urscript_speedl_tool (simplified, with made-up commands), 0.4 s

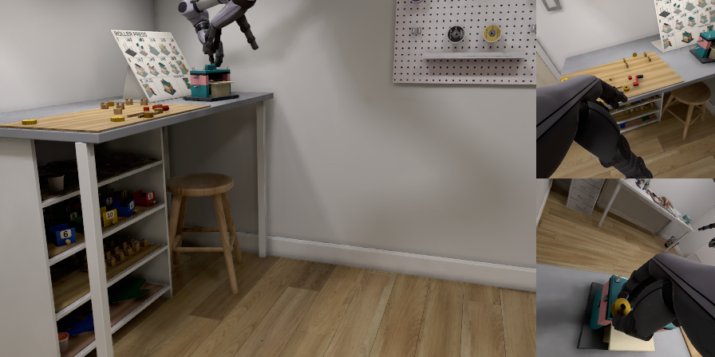R -217 59 2184, 0 100 0, 59 0 -81, 19, tips 15 28 124, 22 64 125, 5 61 125, -12 43 56, -28 40 51. L -93 -5 1467, 16 91 39, 95 -3 -32, 96, tips 15 12 123, 26 -105 124, 5 -106 125, -16 -106 122, -40 -102 103. Base. Camera 998, 0 24 97, 100 1 0

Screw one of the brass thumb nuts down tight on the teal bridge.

right: speedl(in_tool([0.000, 0.000, 0.008, 0.00, 0.00, 0.00]), a=5)
right: rq_move(244)
right: set_thumb([0.000, 0.000, 0.000])
right: set_index([0.000, 0.000, 0.000])
right: set_middle([0.000, 0.000, 0.000])
right: set_ring([0.000, 0.000, 0.000])
right: set_little([0.000, 0.000, 0.000])
left: speedl(in_tool([0.000, 0.000, 0.000, 0.00, 0.00, 0.00]), a=5)
left: rq_move(0)
left: set_thumb([0.000, 0.000, 0.000])
left: set_index([0.000, 0.000, 0.000])
left: set_middle([0.000, 0.000, 0.000])
left: set_ring([0.000, 0.000, 0.000])
left: set_little([0.000, 0.000, 0.000])
set_base([0.000, 0.000, 0.000])
